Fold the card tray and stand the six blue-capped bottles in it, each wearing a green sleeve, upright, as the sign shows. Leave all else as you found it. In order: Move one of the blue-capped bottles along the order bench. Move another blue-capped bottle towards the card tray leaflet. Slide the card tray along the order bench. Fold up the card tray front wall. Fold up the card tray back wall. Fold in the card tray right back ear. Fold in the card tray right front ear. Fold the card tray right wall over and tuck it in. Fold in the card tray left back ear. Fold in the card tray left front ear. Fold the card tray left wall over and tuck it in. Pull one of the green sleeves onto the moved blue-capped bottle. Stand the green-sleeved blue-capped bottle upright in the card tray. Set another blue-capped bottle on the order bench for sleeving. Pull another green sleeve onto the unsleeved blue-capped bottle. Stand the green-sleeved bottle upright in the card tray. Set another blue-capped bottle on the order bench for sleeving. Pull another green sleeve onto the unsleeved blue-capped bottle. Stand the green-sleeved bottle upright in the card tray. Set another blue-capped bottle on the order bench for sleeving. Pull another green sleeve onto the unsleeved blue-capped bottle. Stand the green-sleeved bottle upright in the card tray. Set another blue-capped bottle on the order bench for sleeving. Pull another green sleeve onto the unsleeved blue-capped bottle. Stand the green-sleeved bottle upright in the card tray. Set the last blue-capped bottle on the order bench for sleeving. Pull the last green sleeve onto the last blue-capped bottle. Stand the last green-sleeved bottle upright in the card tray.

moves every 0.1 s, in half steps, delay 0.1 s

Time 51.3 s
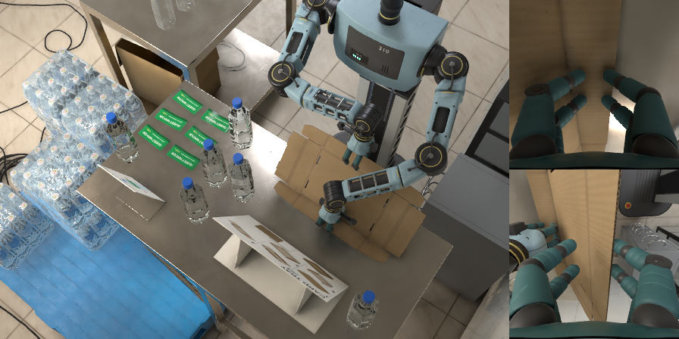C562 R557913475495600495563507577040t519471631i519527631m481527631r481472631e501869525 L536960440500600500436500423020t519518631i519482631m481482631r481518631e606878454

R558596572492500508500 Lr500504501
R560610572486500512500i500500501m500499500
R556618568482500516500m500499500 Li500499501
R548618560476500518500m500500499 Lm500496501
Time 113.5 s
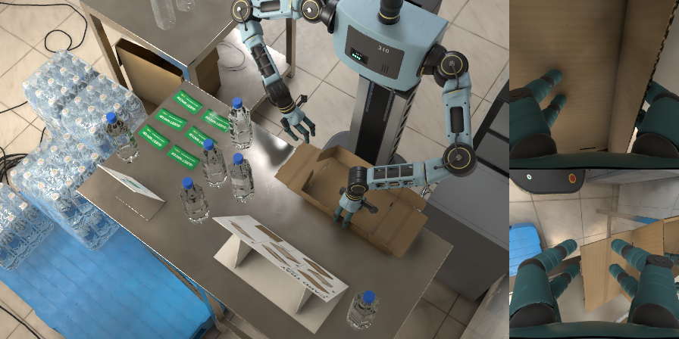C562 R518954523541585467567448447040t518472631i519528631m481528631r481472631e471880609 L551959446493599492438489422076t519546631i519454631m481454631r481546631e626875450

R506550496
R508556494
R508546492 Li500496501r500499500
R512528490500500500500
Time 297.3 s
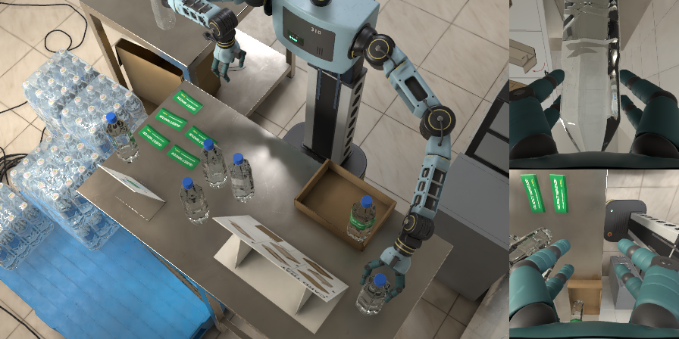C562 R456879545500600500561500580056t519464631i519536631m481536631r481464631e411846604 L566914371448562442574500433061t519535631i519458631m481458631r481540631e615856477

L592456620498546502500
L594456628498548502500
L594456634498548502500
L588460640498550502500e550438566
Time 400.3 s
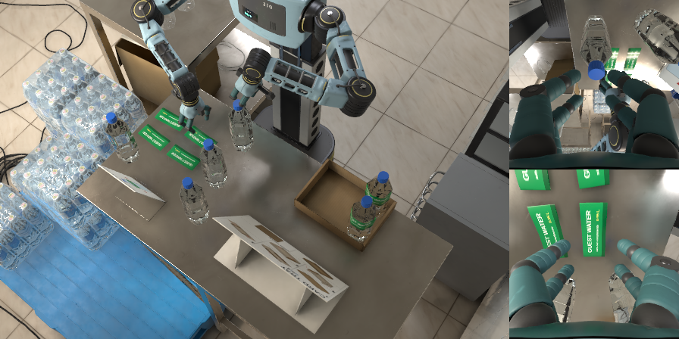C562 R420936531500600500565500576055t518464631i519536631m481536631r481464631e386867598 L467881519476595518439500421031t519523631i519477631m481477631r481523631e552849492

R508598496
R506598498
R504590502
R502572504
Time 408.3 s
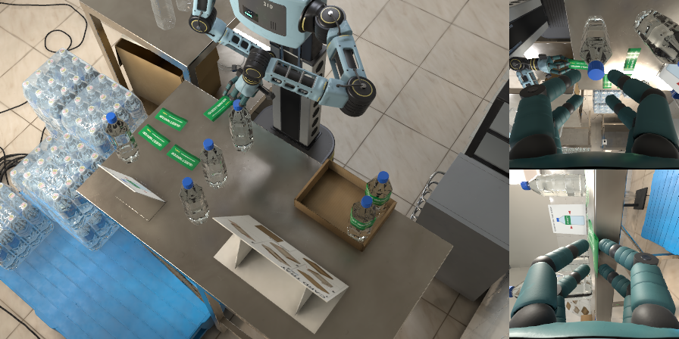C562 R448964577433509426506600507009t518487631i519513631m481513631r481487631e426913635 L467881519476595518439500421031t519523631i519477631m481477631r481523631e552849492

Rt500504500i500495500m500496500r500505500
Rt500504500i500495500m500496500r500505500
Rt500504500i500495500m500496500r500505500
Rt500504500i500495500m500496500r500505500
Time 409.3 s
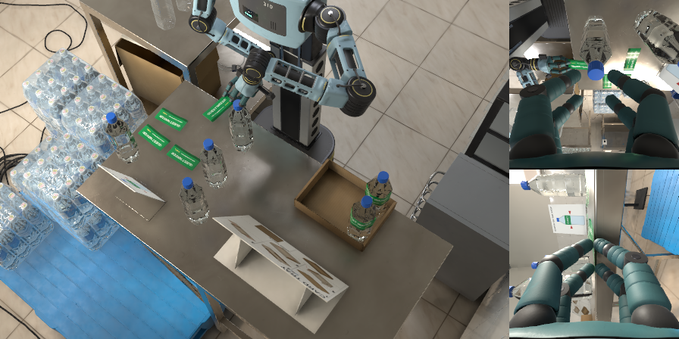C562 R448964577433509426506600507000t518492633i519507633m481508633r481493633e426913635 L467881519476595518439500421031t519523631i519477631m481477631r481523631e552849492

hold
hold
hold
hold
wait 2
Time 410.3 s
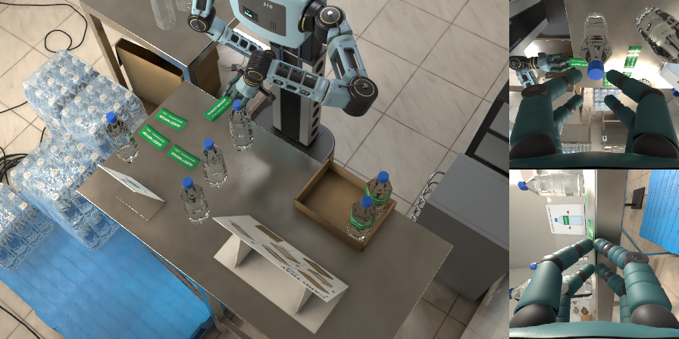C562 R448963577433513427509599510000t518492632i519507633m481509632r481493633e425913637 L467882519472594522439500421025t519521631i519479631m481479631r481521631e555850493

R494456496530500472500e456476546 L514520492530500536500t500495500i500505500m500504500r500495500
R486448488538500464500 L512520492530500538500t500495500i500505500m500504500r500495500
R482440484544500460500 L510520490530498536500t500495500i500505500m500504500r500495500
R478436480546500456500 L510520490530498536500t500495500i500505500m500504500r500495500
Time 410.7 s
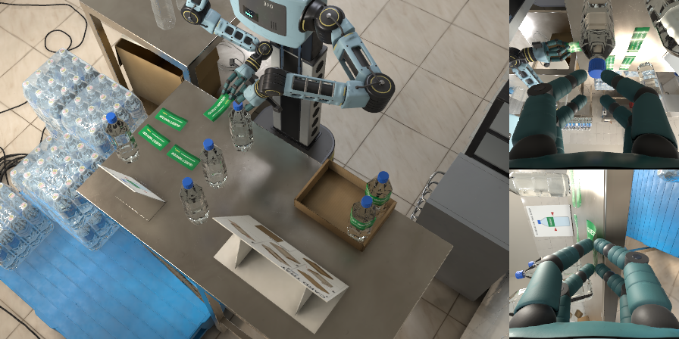C562 R447957576436534431523594526000t518492632i519507633m481509632r481493632e418909644 L469885518455582536438501421014t519515631i519485631m481483631r481515631e568853498

R476434474548500454500 L512520490528498536500t500495500i500505500m500504500r500495500
R472432468548500454500 L512520490528498538500t500495500i500506500m500504500r500495500
R468432464550498452500 L512520492528500538500t500495500i500506500m500504500r500495500
R466434462550498452500 L512520492530500538500t500496500i500505500m500504500r500495500
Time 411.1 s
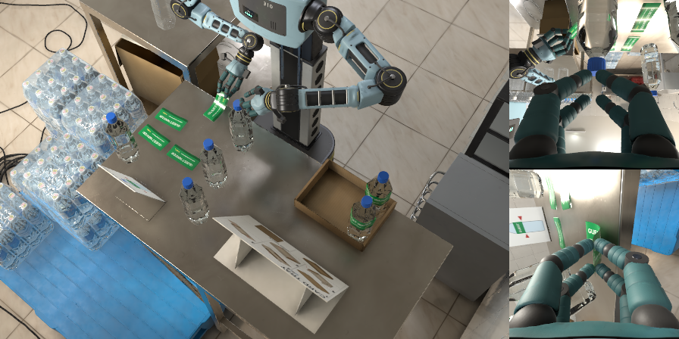C562 R443949572448565444543576548000t518492632i519507633m481509633r481494632e410905646 L470888516441566547438501421002t519508631i519491631m481488631r481510631e578854504

R468442464548498454500 L510520490530498536500t500497500m500502501r500496500
R470448464544498456500e466486444 L510520490528498534500t500497499i500505498m500503499r500496499
R470454466544498458500e470488438 L508516492520498526500t500496498i500506497m500503498
R470456468542500460500e476490436 Lm500504498r500497498
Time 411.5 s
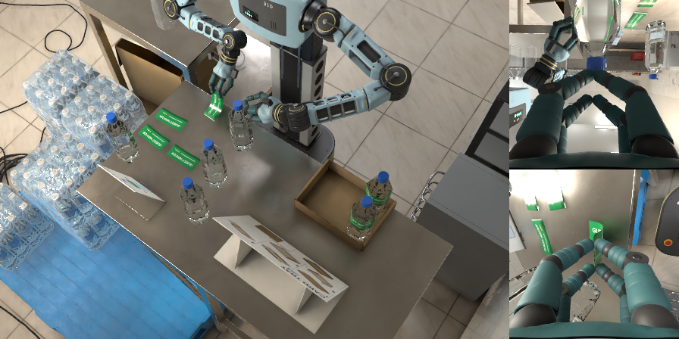C562 R439940567467587464559548565000t518492632i519507633m481509633r481494632e404902641 L471890515430545556438501421000t519506632i519493632m481491631r481505631e582854507

R472458472540500462500e484492438 Li500506498m500503499
R476460476538500464500e482488438
R476462478536500466500e476480436 Lr500497499
R480462480532500470500e474474438
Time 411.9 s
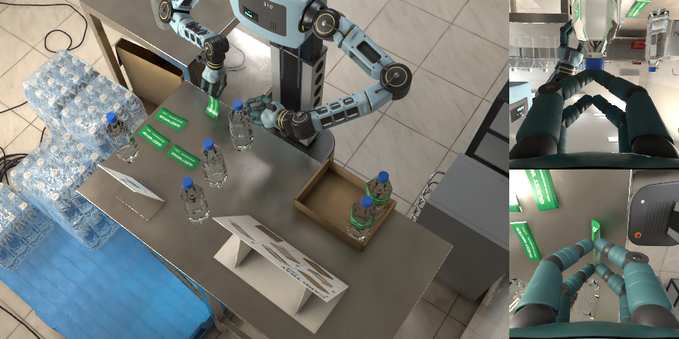C562 R435934562486598485565521573000t518493632i519508633m481509632r481494632e401901631 L472892514427537557439501421000t519506631i519493632m481491631r481505631e583854508

R484470486524500478500e480478454
Re488486472 Lt500497499i500505498
L500498504
R500498502
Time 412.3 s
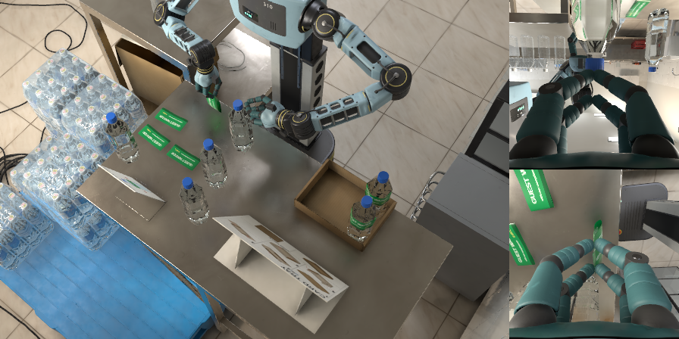C562 R432929559499600499567501575000t518493632i519508633m481509632r481494632e397897624 L472892514427537557439501421000t519506631i519493632m481491631r481505631e583854508

hold
R500500502
Lt500497499
hold
Li500504498
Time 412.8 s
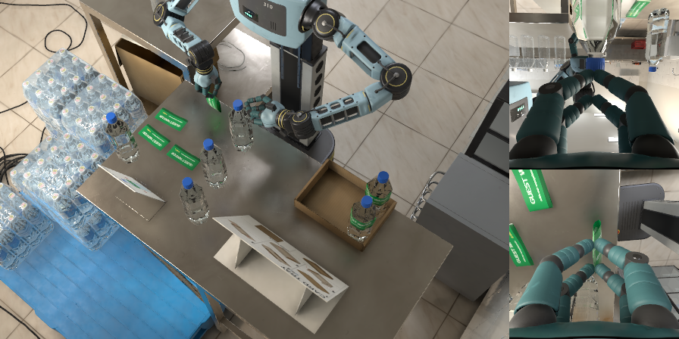C562 R432929559500600500567500574000t518493632i519508633m481509632r481494632e397897623 L472892514427537557439501421000t519506632i519493632m481491631r481505631e583855508

L498498504
Lt500498499
hold
hold
Li500504498
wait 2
R500468502500534500500e484480486
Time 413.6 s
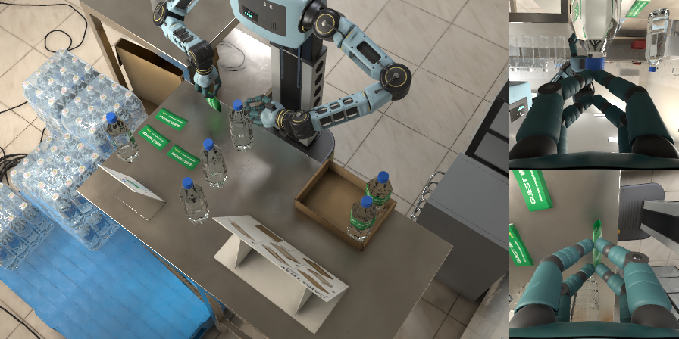C562 R432929559500600500567500574000t518493632i519508633m481509632r481494632e397897623 L472891514427537557439501421000t519506631i519493632m481491631r481505631e583855508

R500436502500568500500e468460470
R500410502500598500500e454440458
R500400502500610500500e446426454
R500396504500614498500e446414454
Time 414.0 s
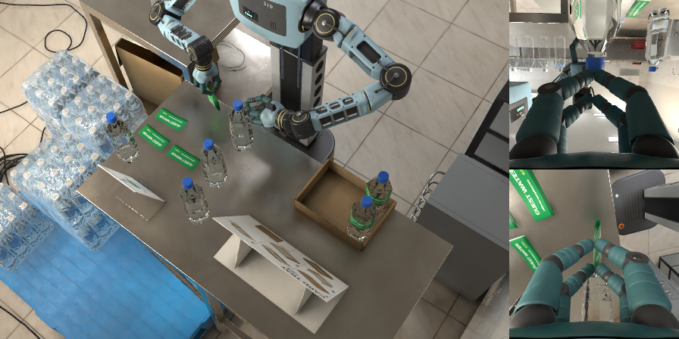C562 R432922559500600500584500554000t518493632i519508633m481509632r481494632e394893620 L472891514427537557439501421000t519506631i519493632m481491631r481505631e583854508

R500394504500614498500e448404454
R500394504502614498500e450392458
R500394502502616498500e454382462
R500396496502616498500e460370466
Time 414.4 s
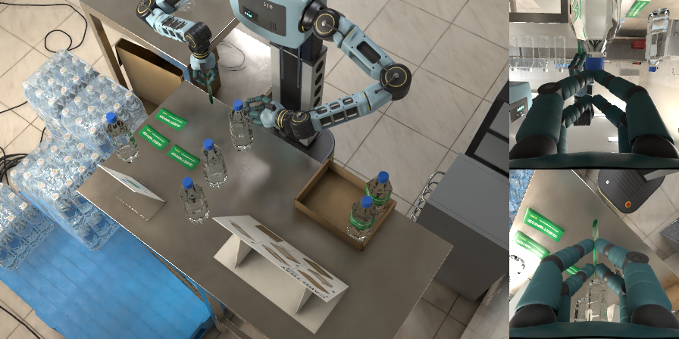C562 R432906559500600499600500497000t518493632i519508633m481509632r481494632e385879613 L472892514427537557439501421000t519506631i519493632m481491631r481505631e583855508

R500398490502616498500e468362470
R500400484500616498500e476354478
R502400480500616498500e486348484 Le498502498
R502400478500616498500e498350490
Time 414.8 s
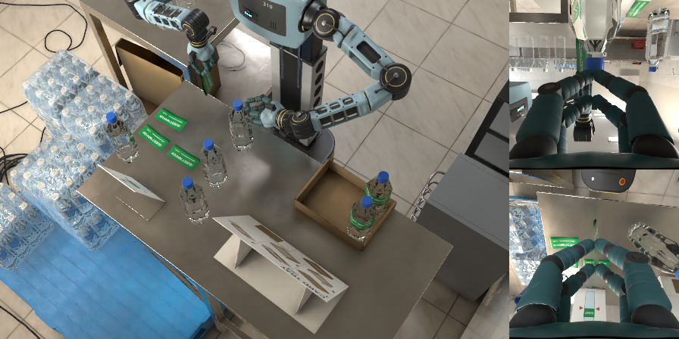C562 R432891558500600500580500441000t518493632i519508633m481509632r481494632e380859608 L472892514427537557439501421000t519506631i519493632m481491631r481505631e583854508

R502400478500616498500e506374492 Li500503498
R502400478500616498500e514388494
R504402476500614498500e520404490
R516406460498614496500e530416474
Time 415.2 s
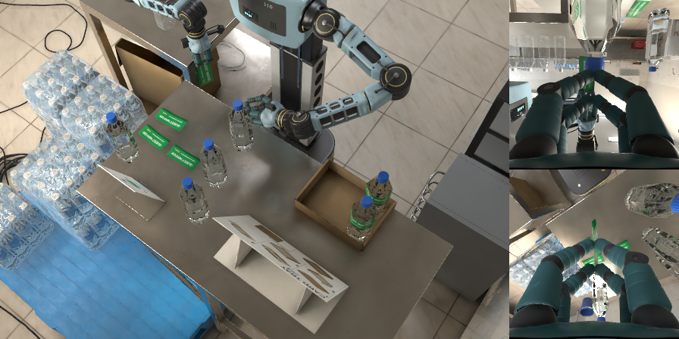C562 R433875554500600500531500405000t518493632i519508633m481509632r481494632e380838606 L472891514427537557439501421000t519506631i519493631m481491631r481505631e583854508

R532410442498614492500e538430458 Lt500499499
R544414426496614490500e548436446
R552420420494610488500
R562440424494580488500 Lt500498499
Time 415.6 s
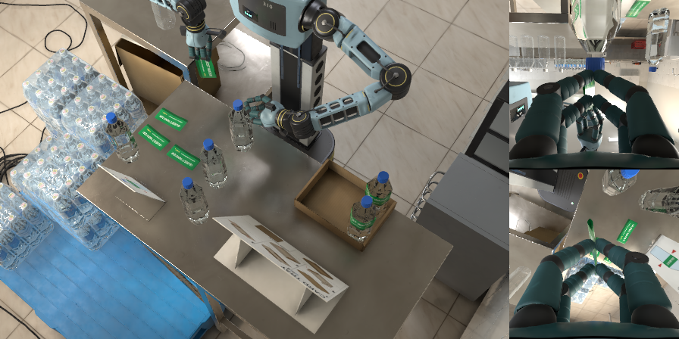C562 R437860544503600499464500407000t518493632i519508633m481509632r481494632e387823599 L472892514427537557439501421000t519506631i519493631m481491631r481505631e583854508

R568462432492548488500
R574480440490520488500 Li500504499
R574488444490506490500
R576490444490502490500
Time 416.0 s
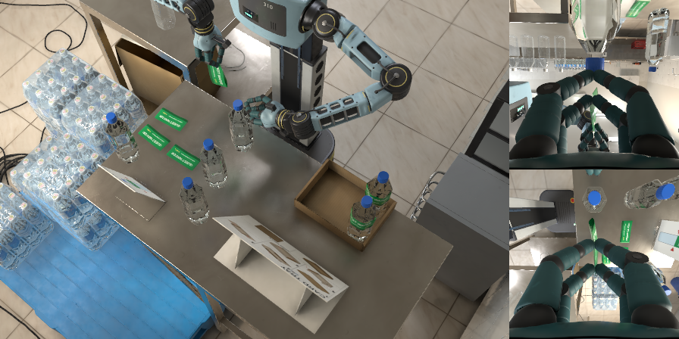C562 R446853534508600495440501420000t518493632i519508633m481509632r481494632e393820592 L472891514427537557439501421000t519506631i519493631m481491631r481505631e583854508

R576490444490500490500
R578490444490498488500e552494454
R572492448490498490500
R554494462492498492500
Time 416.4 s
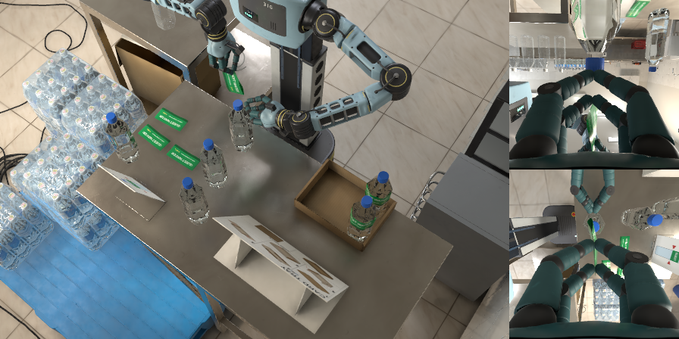C562 R458852525513599491439501421000t518493632i519508633m481509632r481494632e401819584 L472892514427537557439501421000t519506631i519493631m481491631r481505631e583854508

hold
hold
hold
R500500504
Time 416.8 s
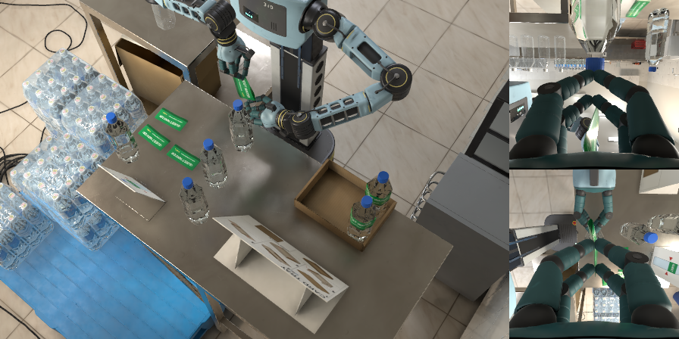C562 R465851520516598488439500421000t518493632i519508633m481509632r481494632e406818581 L472891514427537557439501421000t519506631i519493631m481491631r481505631e583854508

R500500504498500500500
hold
hold
hold
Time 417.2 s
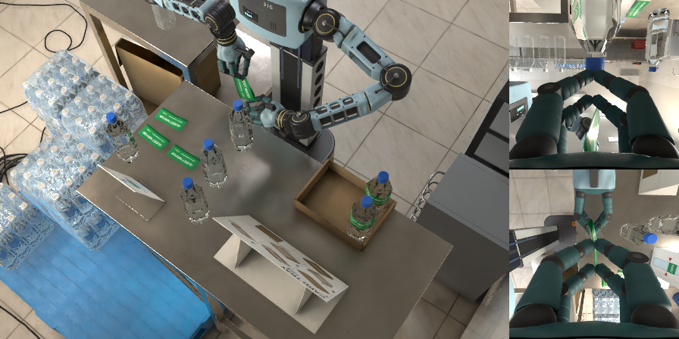C562 R465851520516598488439500421000t518493632i519508633m481509632r481494632e406819581 L472891514427537557439501421000t519506631i519493631m481491631r481505631e583854508

R502506504
R502514502
R504522502 L498500502
R504526500
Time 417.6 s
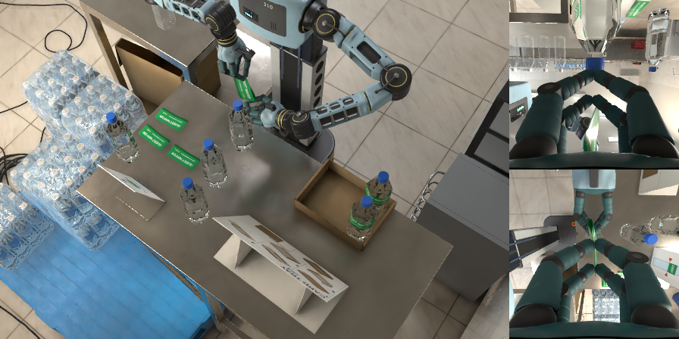C562 R465852520516598487439500421000t518493632i519508633m481509632r481494632e406819580 L472891514427537557439501421000t519506631i519493631m481491631r481505631e583854508

R504526500
R504524500
R504522502
R504522502 L500498504
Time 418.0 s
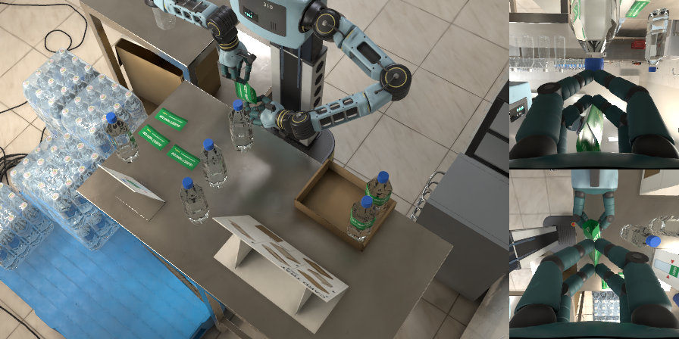C562 R466857519516598487439500421000t518493632i519508633m481509632r481494632e405821580 L472892514427537557439501421000t519506631i519493631m481491631r481505631e582855508

R504522502 Lt500497499i500505498
R504524500
R504526500
R504528498
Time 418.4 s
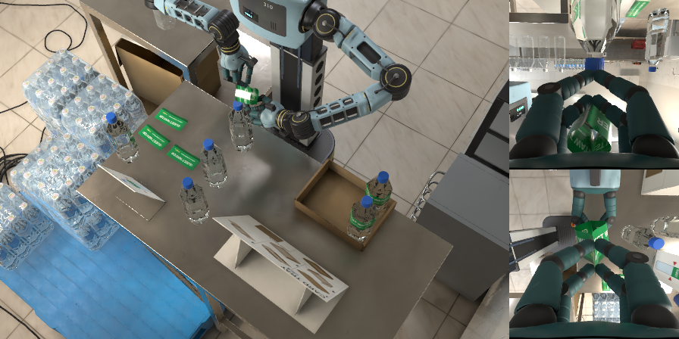C562 R467860519516598487439500421000t518493632i519508633m481509632r481494632e405822579 L472892514427537557439501421000t519506631i519493631m481491631r481505631e582855508

R504530500 Lt500497499
R504528500 Lt500496499i500506498
R502520502
hold
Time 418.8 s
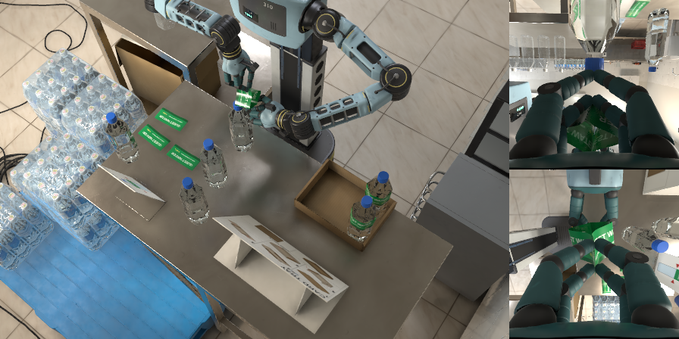C562 R467865518516598487439500421000t518493632i519508633m481509632r481494632e405824578 L472892514427537557439501421000t519506631i519493631m481491631r481505631e582855508

hold
hold
hold
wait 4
R482502516486500482500
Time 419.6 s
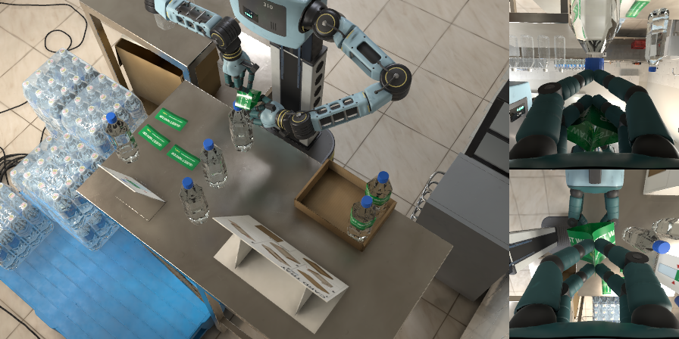C562 R468866518516598487439500421000t518493632i519508633m481509632r481494632e405825578 L472892514427537557439501421000t519506631i519493632m481491631r481505631e582855508

R466506528472500464500e406542570
R452510540460500448500e376568606
R446514546456500442500
R450528544452500436500 L498500506
